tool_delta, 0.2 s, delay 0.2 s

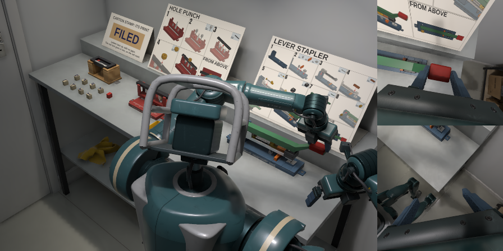R 376 779 775, -7 91 41, 98 -1 21, 105. L 427 817 1056, 31 89 32, 74 -2 -67, 51. Base. Camera 966, 0 58 82, 100 -1 0

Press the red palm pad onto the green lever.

R500500500 L497501505502499501490
